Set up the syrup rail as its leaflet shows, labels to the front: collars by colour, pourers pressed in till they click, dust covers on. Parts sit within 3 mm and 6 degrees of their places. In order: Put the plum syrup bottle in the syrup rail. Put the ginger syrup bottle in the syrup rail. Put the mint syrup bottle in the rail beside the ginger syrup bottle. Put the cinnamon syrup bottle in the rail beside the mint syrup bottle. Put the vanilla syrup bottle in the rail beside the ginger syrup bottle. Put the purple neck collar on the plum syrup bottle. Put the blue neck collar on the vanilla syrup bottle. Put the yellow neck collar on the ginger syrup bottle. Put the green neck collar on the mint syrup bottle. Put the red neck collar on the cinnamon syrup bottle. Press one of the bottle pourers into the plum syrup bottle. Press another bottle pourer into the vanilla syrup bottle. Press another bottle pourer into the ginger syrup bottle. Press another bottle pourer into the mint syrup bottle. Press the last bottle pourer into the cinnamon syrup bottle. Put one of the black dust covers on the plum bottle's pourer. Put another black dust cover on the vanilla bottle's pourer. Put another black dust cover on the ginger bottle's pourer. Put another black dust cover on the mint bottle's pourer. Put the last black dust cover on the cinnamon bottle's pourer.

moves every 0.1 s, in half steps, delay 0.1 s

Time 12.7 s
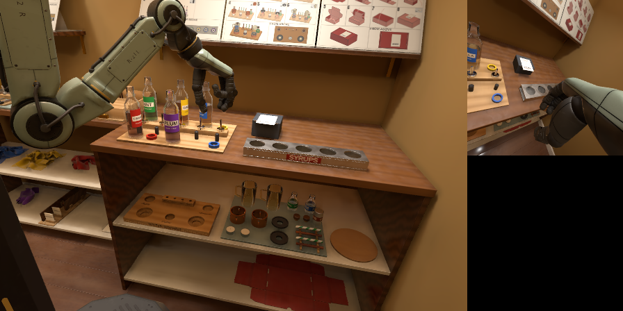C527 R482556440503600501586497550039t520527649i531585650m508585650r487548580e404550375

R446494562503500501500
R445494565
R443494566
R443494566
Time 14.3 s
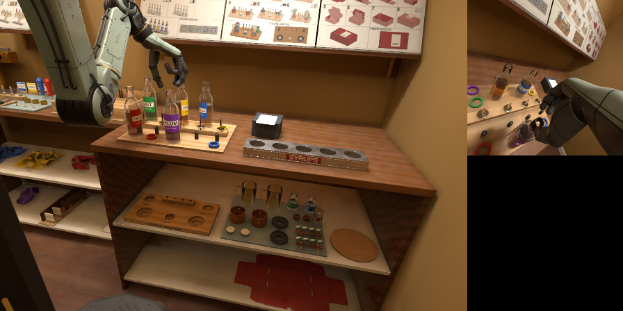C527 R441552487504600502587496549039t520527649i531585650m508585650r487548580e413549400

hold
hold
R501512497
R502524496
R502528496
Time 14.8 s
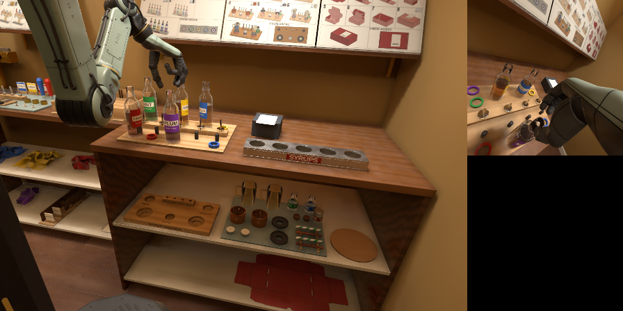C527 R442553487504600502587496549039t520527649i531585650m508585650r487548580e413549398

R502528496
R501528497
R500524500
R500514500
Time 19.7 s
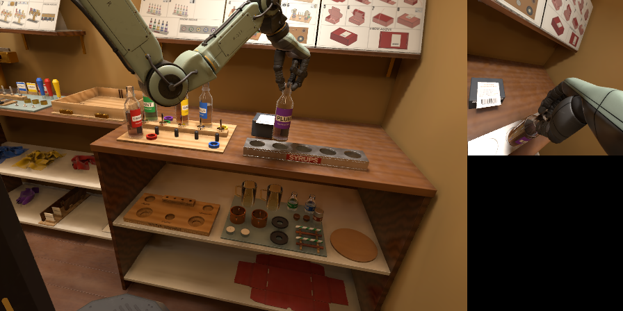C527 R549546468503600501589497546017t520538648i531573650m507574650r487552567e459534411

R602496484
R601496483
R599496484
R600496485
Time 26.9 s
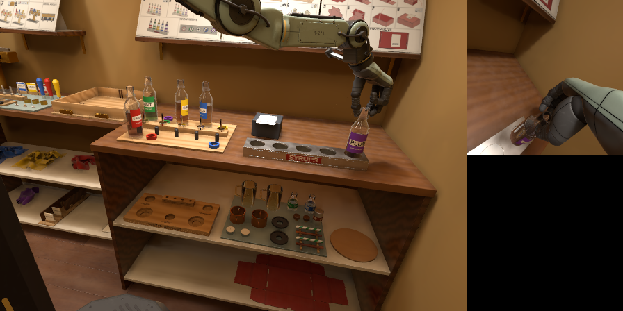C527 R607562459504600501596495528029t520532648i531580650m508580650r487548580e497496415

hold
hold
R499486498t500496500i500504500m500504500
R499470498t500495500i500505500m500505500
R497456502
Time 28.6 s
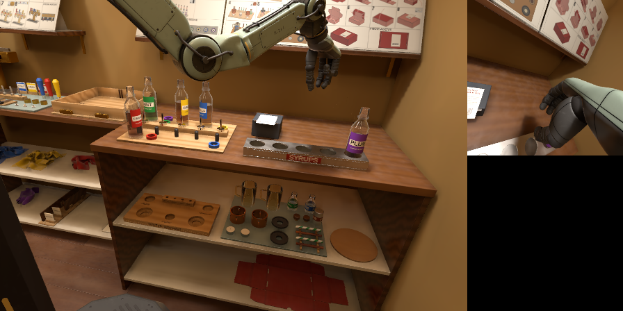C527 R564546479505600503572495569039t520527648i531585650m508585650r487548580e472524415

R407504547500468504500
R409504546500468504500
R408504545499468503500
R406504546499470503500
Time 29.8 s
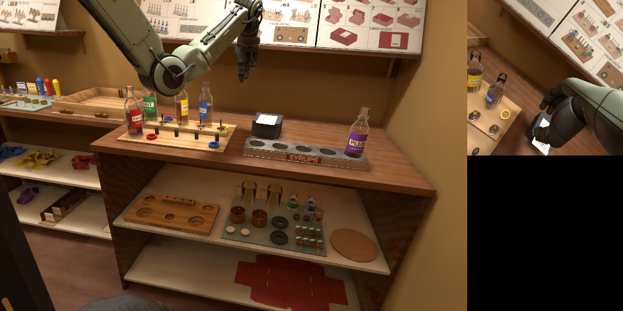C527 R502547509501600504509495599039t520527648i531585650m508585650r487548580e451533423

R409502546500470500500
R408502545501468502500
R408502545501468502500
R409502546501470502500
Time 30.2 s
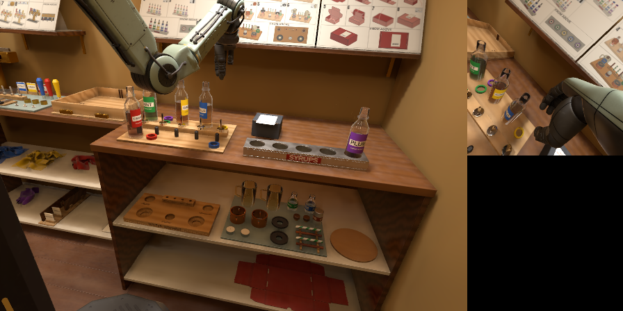C527 R481547519500600504485496599039t520527648i531585650m508585650r487548580e445533429

R408500545501470502500
R410500544501470502500
R408502545501470502500
R412502544501470502500
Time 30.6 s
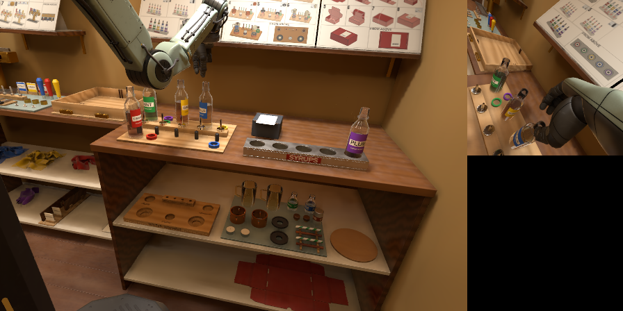C527 R463547528499600504465496594039t520527648i531585650m508585650r487548580e442532434

R421506539500474500500
R438510529500480500500
R462512518501488502500
R483510507501494502500
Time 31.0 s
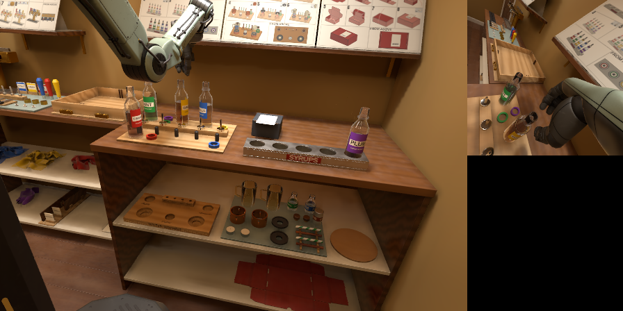C527 R445549537498600503446497584039t520527648i531585650m508585650r487548580e436529441

hold
hold
hold
hold
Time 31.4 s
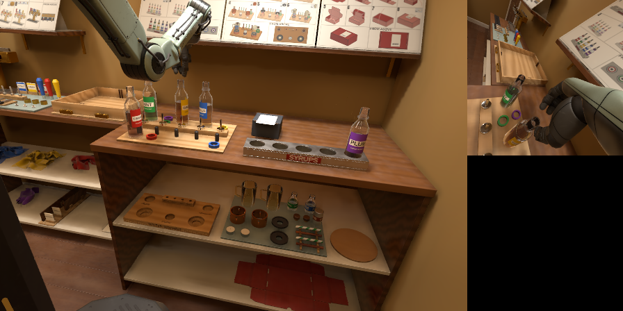C527 R444550537498600503445496583039t520527648i531585650m508585650r487548580e436529441

hold
R499514498
R498528497
R497534495
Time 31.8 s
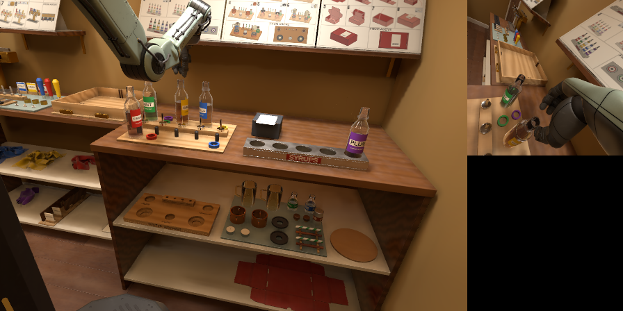C527 R444552537498600503445496583039t520527648i531585650m508585650r487548580e436530439

R496532498
R497532499
R500528500
R502516499
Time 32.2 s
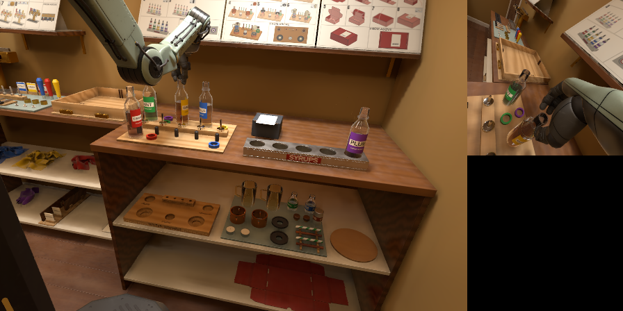C527 R443560537498600503445496583039t520527648i531585650m508585650r487548580e434531437

hold
R500500500
hold
Rt500501500i500498500m500499500
Rt500504500i500495500m500495500
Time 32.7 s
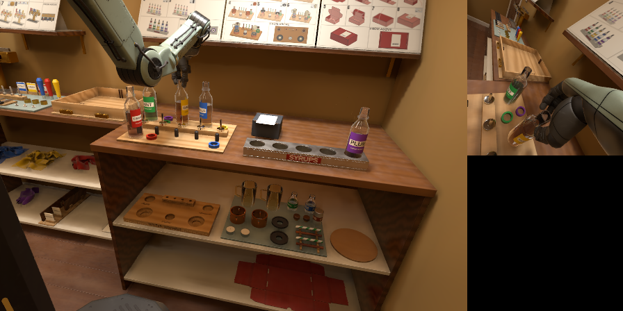C527 R443561537498600504445496583038t520527648i531584650m508585650r487548580e434532437

hold
Rt500504500i500495500m500495500
Rt500503500i500495500m500495500
Rt500503500i500495500m500495500
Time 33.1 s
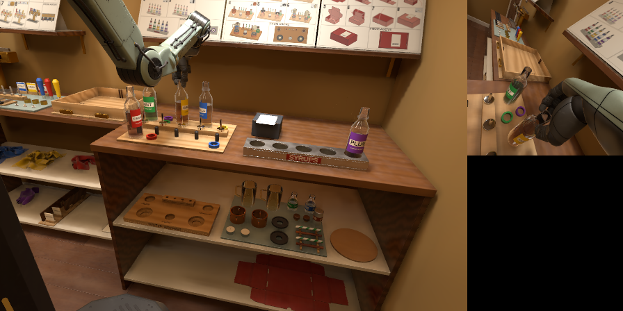C527 R443561537498600504445496583027t520532648i531578650m508579650r487548580e434532437

Rt500503500i500495500m500495500
Rt500503500i500495500m500495500
Rt500503500i499499500m500495500
Rt499500500i499499500m500499500
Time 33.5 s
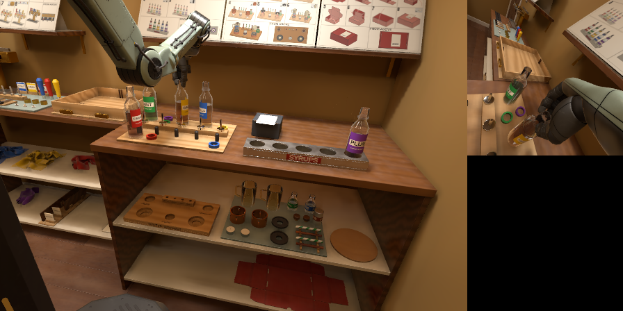C527 R443561537498600504445496583020t520534649i531574650m508573650r487548580e434532437

Rt500510498i499495498m500496498r500501498
Rt502520494i499489496m499492495r500500496
Rt503526491i498486495m499489494
Rr500500496
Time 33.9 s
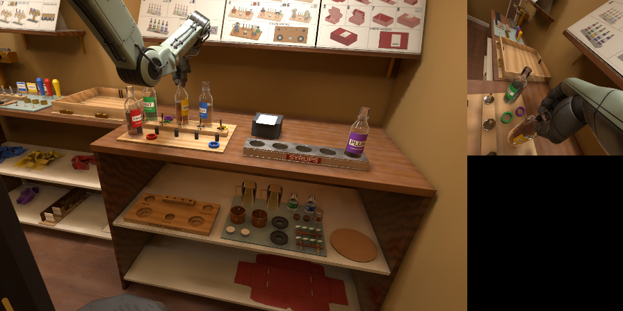C527 R443561537498600503445496583017t520536648i531573650m508573649r487548577e434532437

Ri497486496m500488496r500500497
Rm500488495r500500497
Rr500501497
R500498500
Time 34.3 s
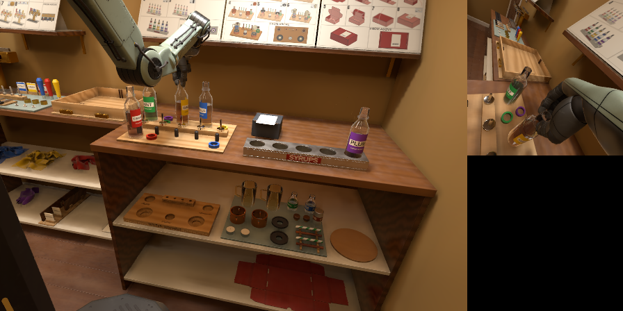C527 R443561537498600504445496583017t520537648i531573650m508573650r487549572e434532437

R500494500i498486495r500501497
R500486500500502500500
R501470497500506500500r500501497
R501454495500510500500
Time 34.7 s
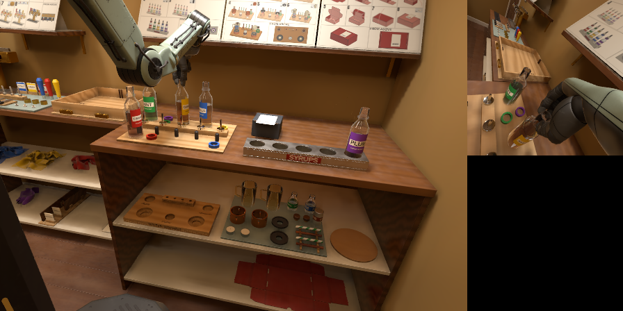C527 R443558537498600503447496585017t520537648i532572650m508573650r487550569e434532437

R503436489500514500500
R507426480500518500500r500501499
R518430464500522500500
R528440449500526500500
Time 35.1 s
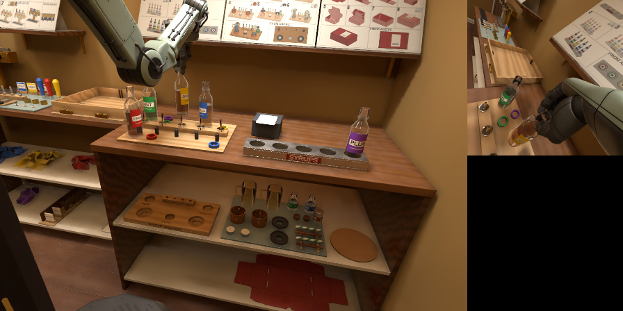C527 R445546534498600504457495590017t520537648i532572650m508573649r487551568e435531437

R538456434500528500500
R548472423498526501500
R558486422497526499500
R568494423497526499500
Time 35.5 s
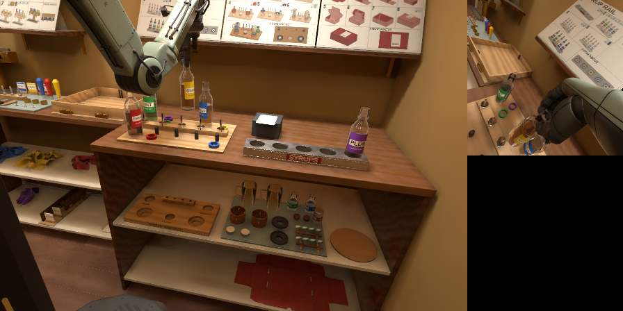C527 R456538517499600505479495598017t520537648i532572650m508573650r487551567e436537427

R574500429498524501500
R580500435498524501500
R586502441497524499500
R590504447497524499500
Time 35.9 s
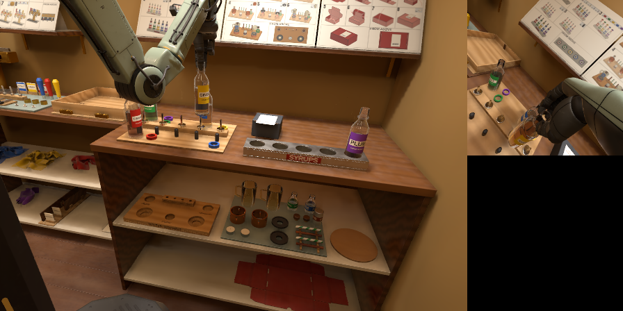C527 R473538502499600505498495600017t520537648i532572650m508573650r487551567e440539419

R593504453499526498500
R595504456499526498500
R597504459499524498500
R597506464499524498500
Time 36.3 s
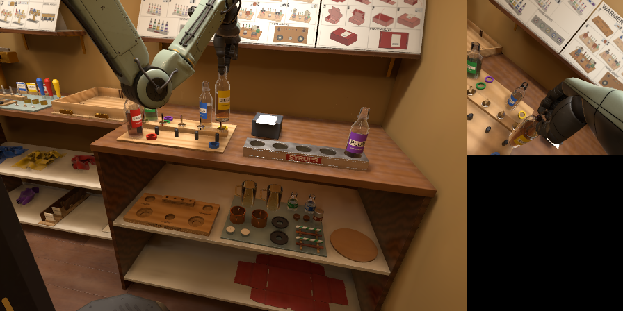C527 R494540492500600505517495598017t520537648i532572650m508573650r487551567e446539414

R598506466499526498500
R597506468499526498500
R598504470499524498500
R598506470499524498500
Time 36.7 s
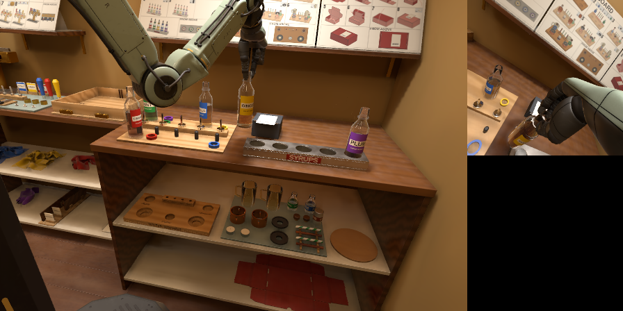C527 R516542485501600504535496593017t520537648i532572650m508573649r487551567e454536412

R600504469501526497500
R600506469501526497500
R597504468501526497500
R595504465499526498500
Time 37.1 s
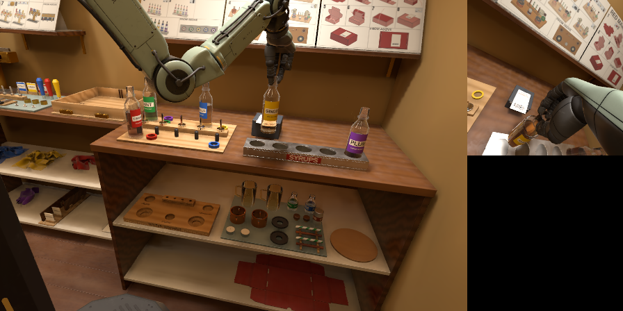C527 R539544478502600504553496585017t520537648i532572650m508573649r487551567e462532411

R592506463499524498500
R586510461501524497500
R575512465501522497500
R559514470501518497500
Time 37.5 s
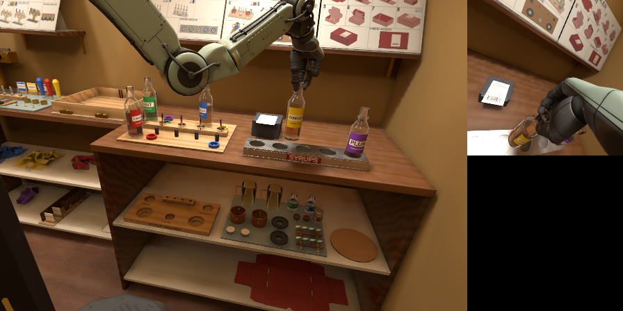C527 R558547470502600503567496574017t520537648i532572650m508572649r487551567e470528410

R542514477501514497500
R527514487499510498500
R512510493499506498500
R503504498501504497500
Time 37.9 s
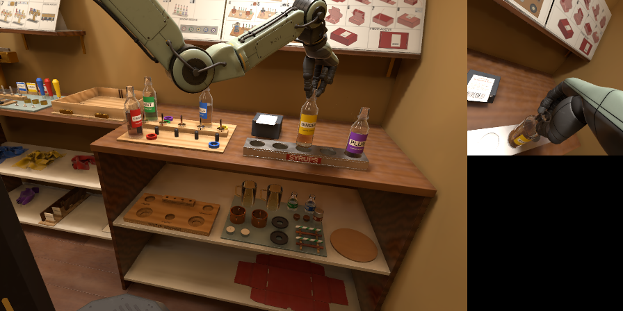C527 R565551466502600503573496568017t520537648i532572650m508573649r487551567e472527409

R500500500
hold
hold
hold
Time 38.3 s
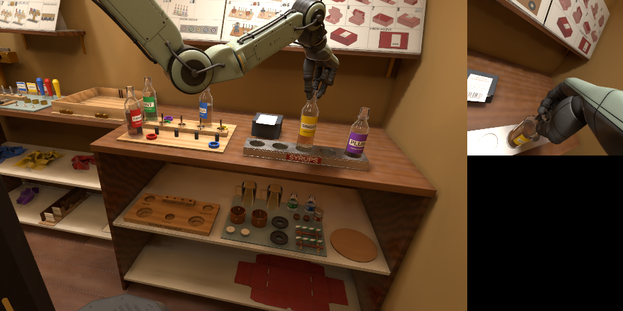C527 R565551466503600503573495568017t520537648i532572650m508573649r487551567e471527408

hold
R499496498
R499498498
R499500498
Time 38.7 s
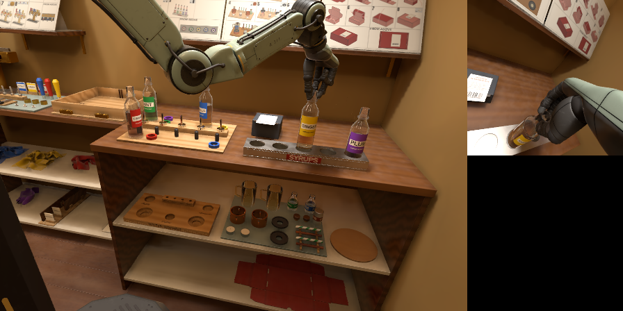C527 R565551466503600503573495568017t520537648i532572650m508573649r487551567e471527408

R499502498
R499502498500502500500
R499504498
R500504500
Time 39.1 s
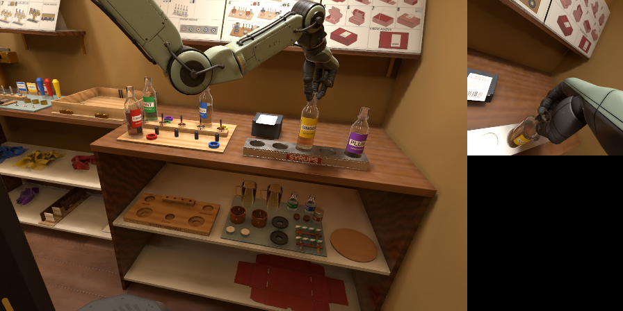C527 R565553466503600503574495567017t520537648i532572650m508573649r487551567e471528408

R500506500500502500500
R500506500500508500500
R497506499500516500500
R497506499500520500500
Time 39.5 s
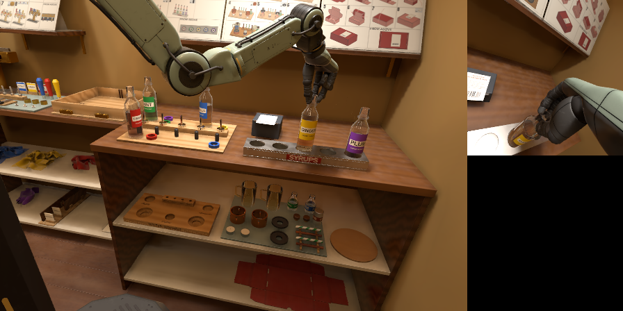C527 R565555466503600503578496562017t520537648i532572650m508573649r487551567e469529408

R497508499499520498500
R498508501499514498500
R500506500
R500506500500502500500
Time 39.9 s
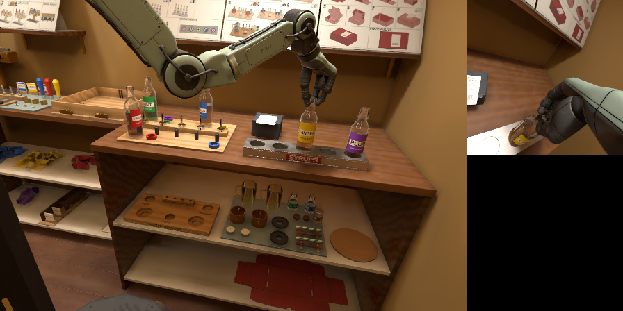C527 R565558466504600503584495554017t520537648i532572650m508573649r487551567e467530409

R499508498
R499506498
R499506498
R498506501
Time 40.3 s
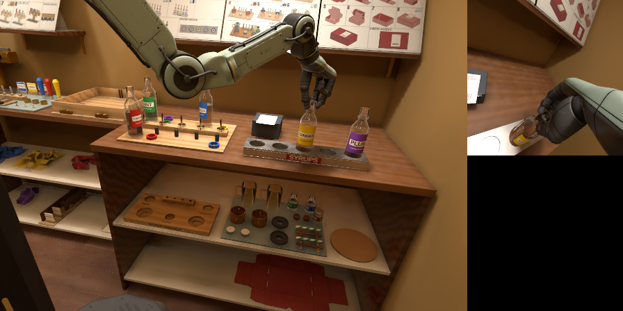C527 R565560466504600503585495553017t520537648i532572650m508573649r487551567e466531409

R498506501
R499504498
R499502498
hold
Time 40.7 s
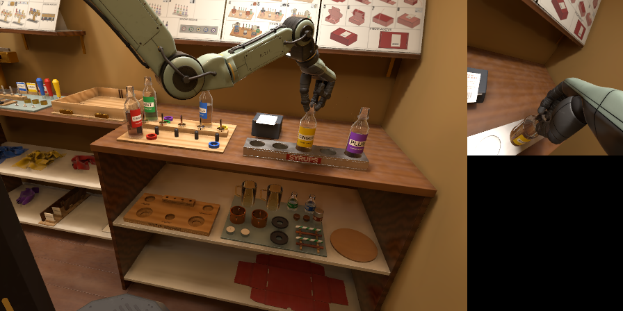C527 R565561466504600503585495553017t520537648i532572650m508572649r487551567e466531409

hold
R500504500t502512497i498493498m499494498
Rt500501500i500499500m500499500
Rt500499500i500501500m500501500
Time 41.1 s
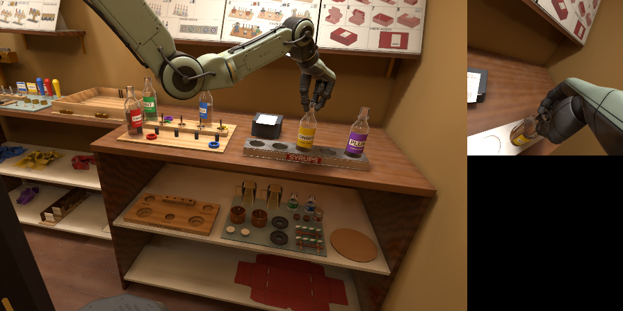C527 R565561466504600503584495553018t520535648i531573650m508573650r487551567e466531409

hold
Rt500500499i500501500m500501500
Ri500501500m500501500
Rt500496500i500506500m500506500r500500501
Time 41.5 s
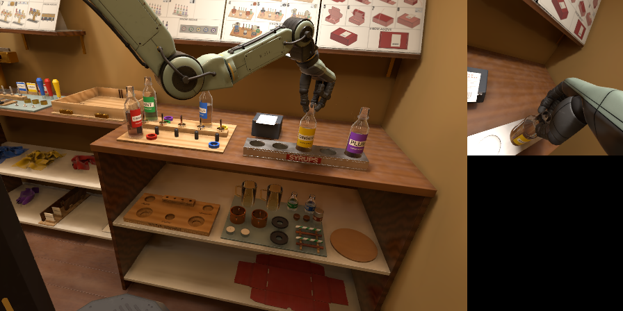C527 R565562466504600503585495553022t519534648i532574650m508574650r487551567e466531409

Ri500507500m500507500r500498506
Rt500496501i499505500m500505500r500499506
Rt500500501r500499506
Rt500502500r500499506
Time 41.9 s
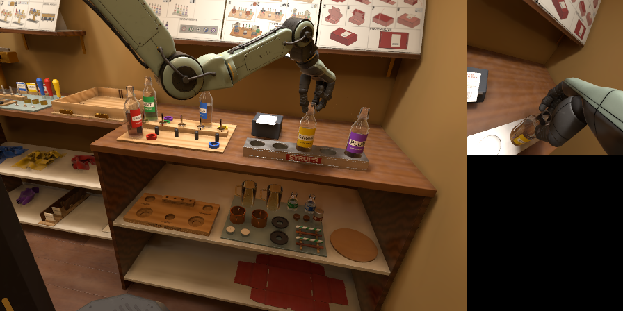C527 R565562466504600503585495553032t519530649i531580650m508581650r487550574e466531409

Rt500502500r500499506
Rr500499504
hold
hold
R500486500t500497500i500503500m500503500
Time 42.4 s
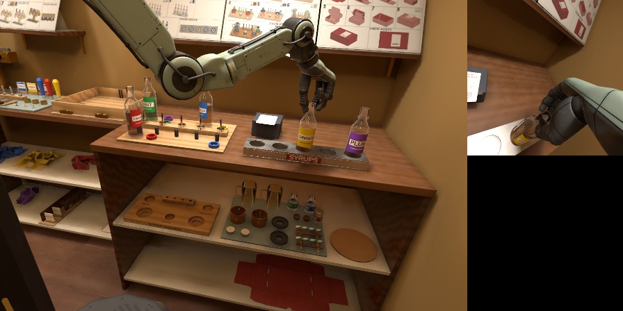C527 R565562466504600503585495553030t519532649i531581650m508581650r487548579e466531409

R498470501t500495500i500505500m500505500
R490454503m500504500
R480448509
R456450524
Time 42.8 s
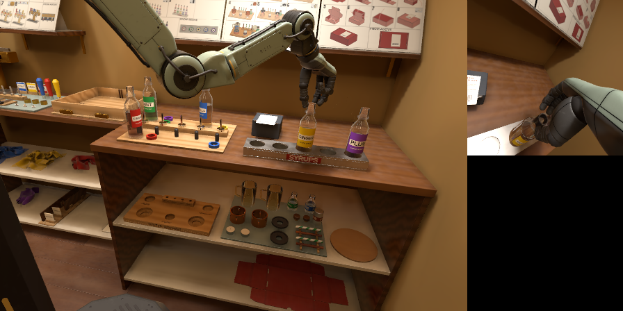C527 R564554467504600503585495553039t519527649i531585650m508585650r487548579e467530410

R429458537
R411472543
R406484546
R405494547
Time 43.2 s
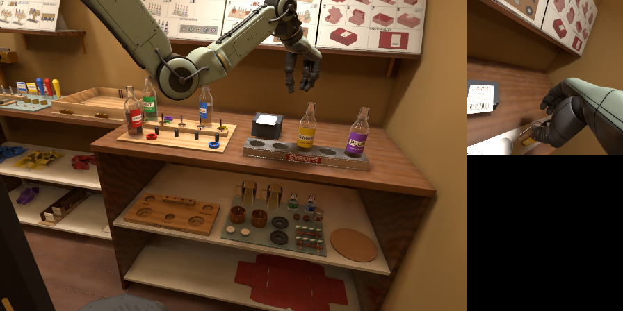C527 R548546474505600503585495553040t519527649i531585650m508585650r487548579e458534413

R405498547
R405502547
R405502547
R406502548
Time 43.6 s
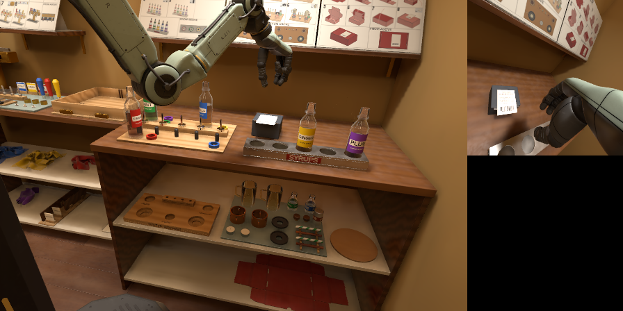C527 R527546485505600503585495553040t519527649i531585650m508585650r487548579e447538415

R405502547
R406502546
R406502546
R407502547
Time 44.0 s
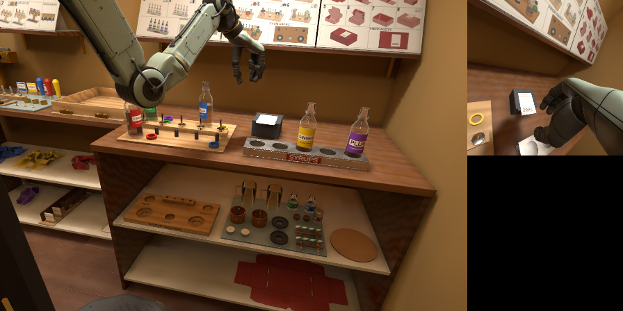C527 R505546495505600503585495553040t519527649i531585650m508585650r487548579e437541418

R406504546
R405502547
R406500546
R406500546
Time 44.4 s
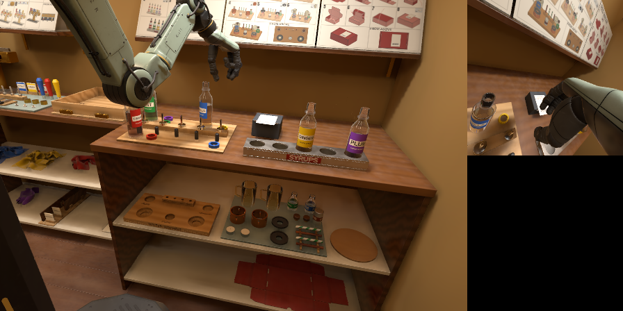C527 R484547505504600503585495553040t519527649i531585650m508585650r487548579e429541421

R407502547
R406502546
R406502546
R406502546
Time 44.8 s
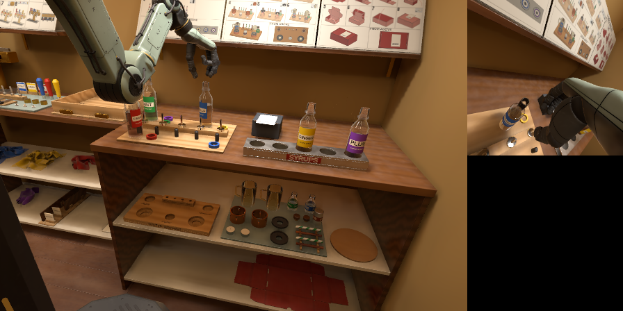C527 R463547516504600503585495553040t519527649i531585650m508585650r487548579e421540426

R406502546
R406500546
R406500546
R406502546
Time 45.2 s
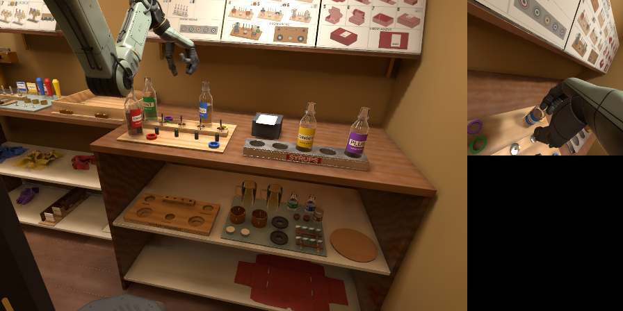C527 R442547526504600503585495553040t519527649i531585650m508585650r487548579e413537433

R406502546
R406502546
R408504545
R413506542
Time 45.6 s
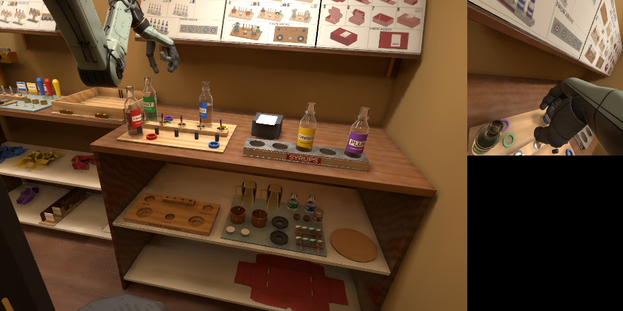C527 R424548535504600502585495553040t519527649i531585650m508585650r487548579e406533439

R425508537
R448510526
R470508513
R487504505501498502500
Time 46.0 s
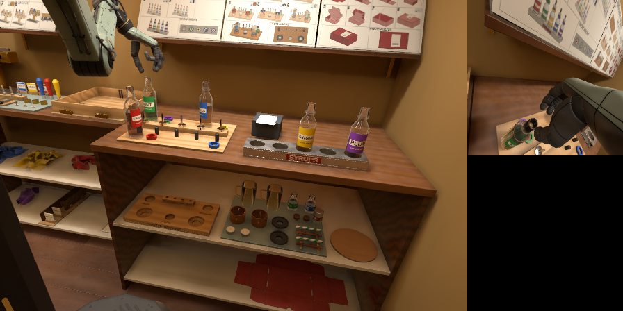C527 R406550543504600502585495553040t519527649i531585650m508585650r487548579e398528445

hold
hold
hold
hold
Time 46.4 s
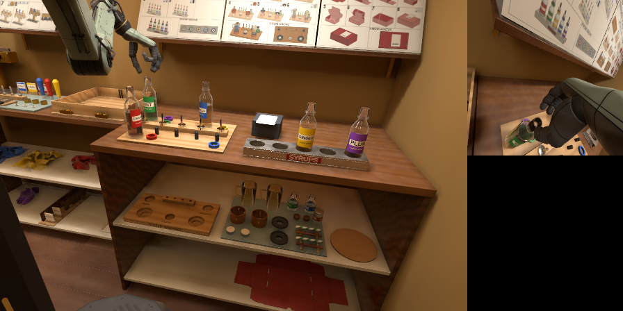C527 R405550544504600503584495554040t519527649i531585650m508585650r487548579e398528445

R502514499
R502528499
R502534499
R502534499
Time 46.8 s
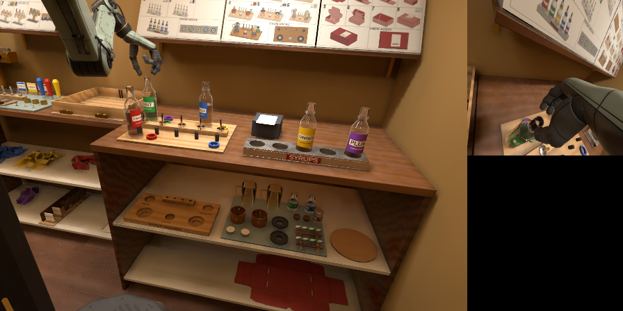C527 R406553544504600503584495554040t519527649i531585650m508585650r487548579e398529444

R502532499
R500526500
R500514500500500500500
hold
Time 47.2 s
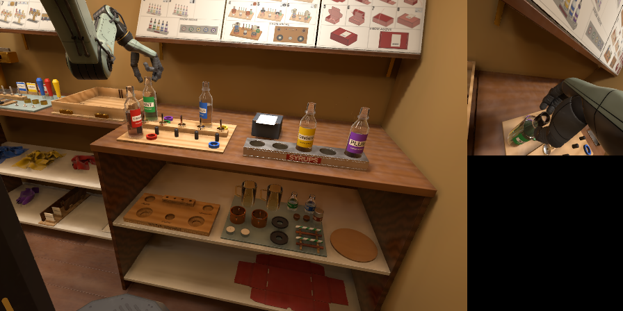C527 R406560544504600502584496554040t519527649i531585650m508585650r487548579e398530442

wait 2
Rt500505500i500495500m500497500
Rt500506500i500493500m500495500
Rt500506500i500493499m500495500
Rt500505500i500493499m500495500
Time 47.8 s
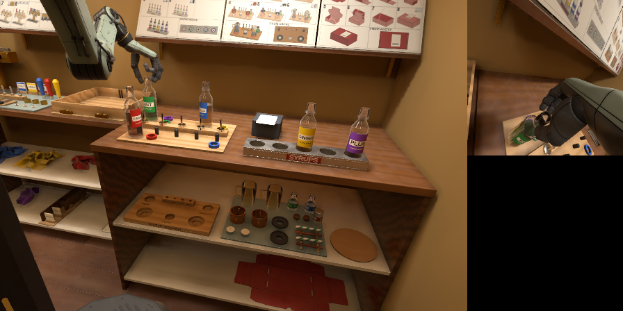C527 R406561544504600502584496554030t519531649i531580650m508582650r487548579e398530442

Rt500504500i500494500m500495500
Rt500504500m500495500
Rt500499500i500495500m500495500
Ri500500499m500495500
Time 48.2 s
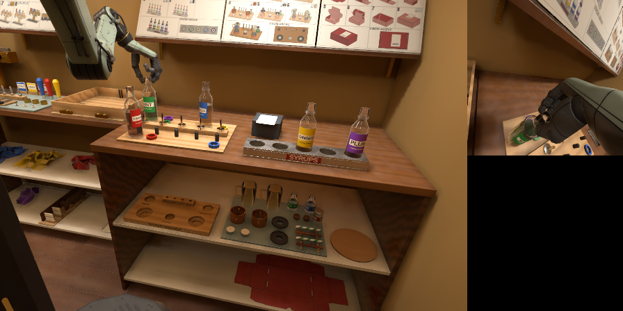C527 R406561544504600502584496554021t520535649i531574650m508576650r487548579e398530442

Rt500506499i499496499m500498499
Rt502518495i499493498m500496497r500500497
Rt502522494i499491498m500494497r500500496
Rt502519494i499490497m499492497
